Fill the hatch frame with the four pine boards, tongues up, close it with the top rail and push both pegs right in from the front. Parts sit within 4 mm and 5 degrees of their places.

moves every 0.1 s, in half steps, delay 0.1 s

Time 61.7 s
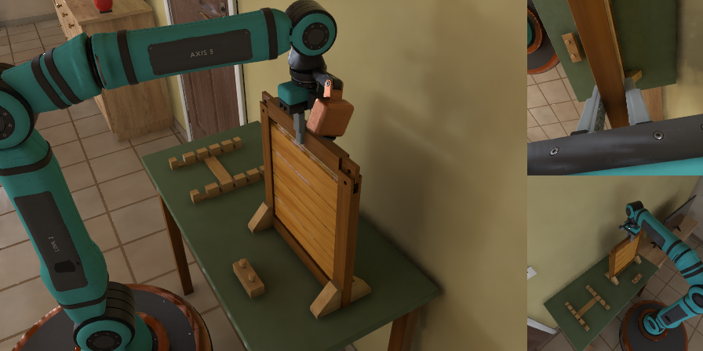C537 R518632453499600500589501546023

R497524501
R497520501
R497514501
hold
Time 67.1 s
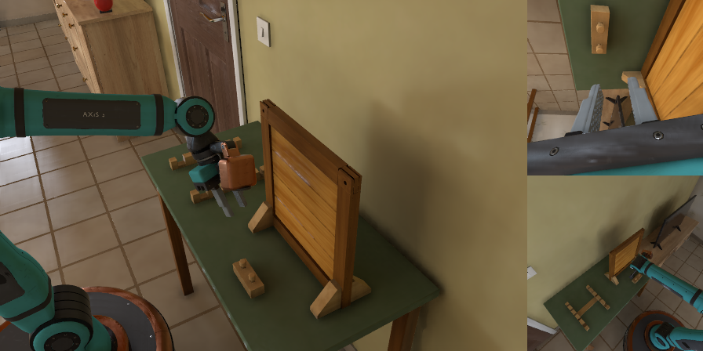C537 R477674446536589471568496574031

R479618494477476477500
R485608496480480481500
R491586498485484484500
R496562499490488491500
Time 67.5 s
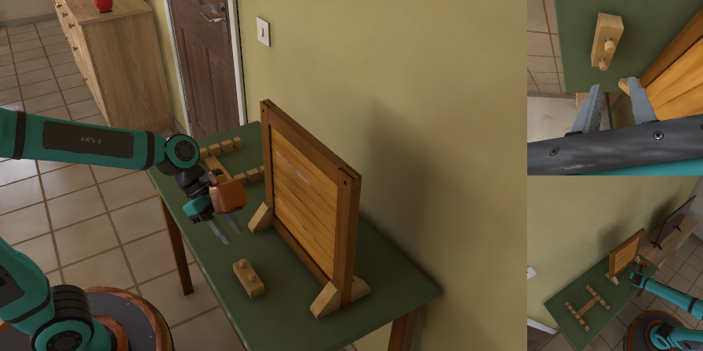C537 R475693445551579466557499582031

R497534500
R497514500497496497500
hold
hold
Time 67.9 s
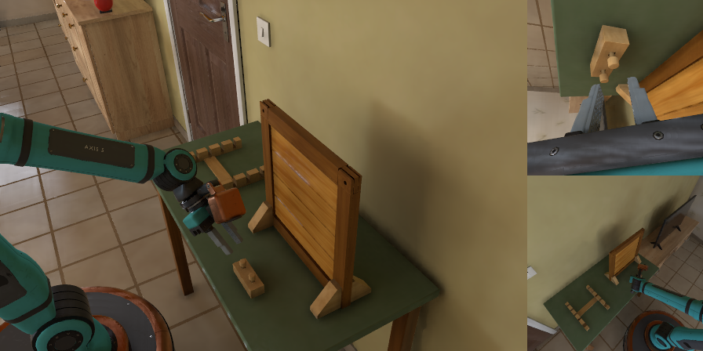C537 R474700445555576465554500584031

hold
hold
R506514494500502500500
R513528490
R521542487
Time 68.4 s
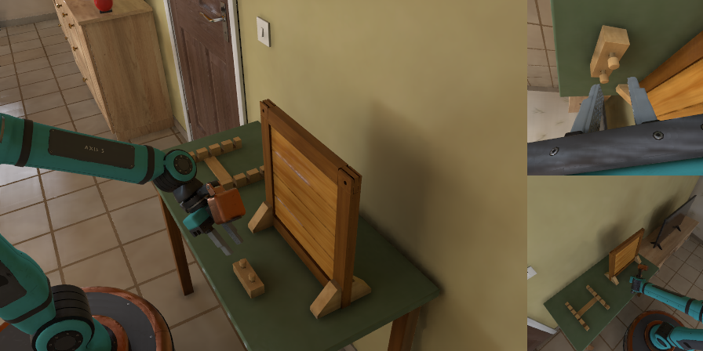C537 R474700445555576465554500584031

R524546487
R521544487
R517536488
R510524493
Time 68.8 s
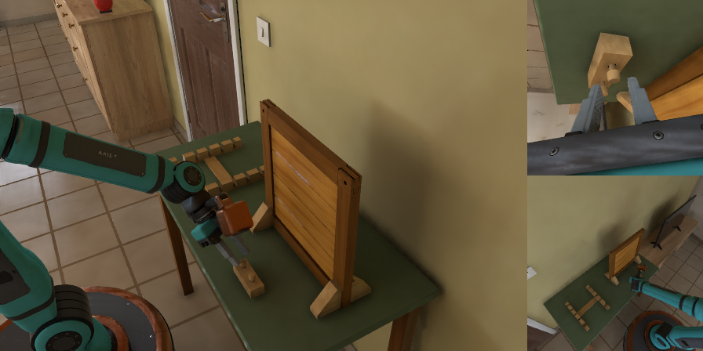C537 R479708442555576465554500584031

hold
hold
R499498499499502499468
R499498499
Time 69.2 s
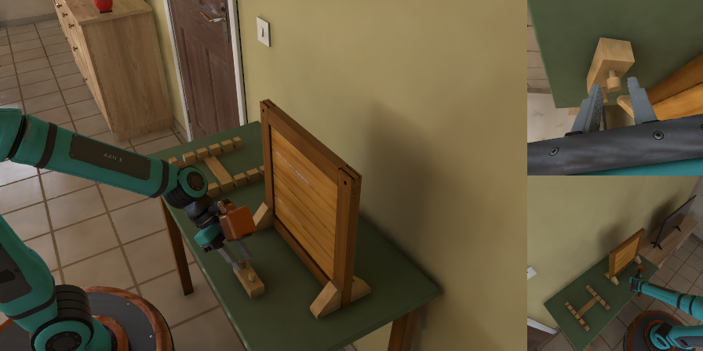C537 R480710442555576465554500584031

hold
hold
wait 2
R500476500
R500450500501500499500
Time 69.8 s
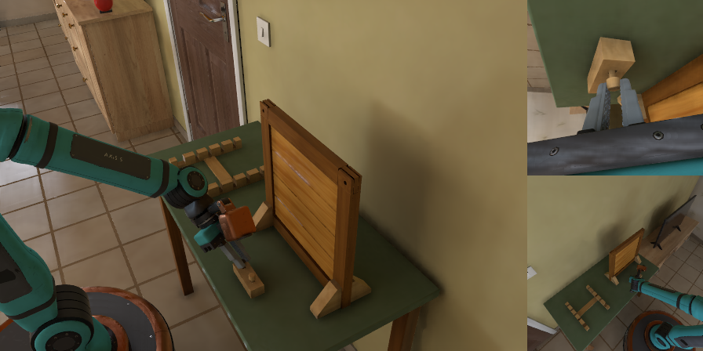C537 R480710442555575464555500584014

R504418493507504498500
R511400485515510495500
R522396474531522490500
R532402462543532485500
